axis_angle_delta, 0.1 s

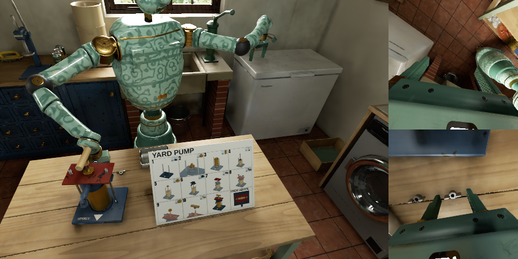R 350 -454 20, 2 0 -100, -33 -94 -1, 61. L 232 678 313, 0 0 -100, 0 -100 0, 110. Base. Camera 1117 -520 850, -60 48 -64, 59 80 4

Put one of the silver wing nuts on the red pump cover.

right position: 0.0 0.0 0.0; gripper: 2.1
left position: 0.0 0.0 0.0
base: 0.0 0.0 0.0
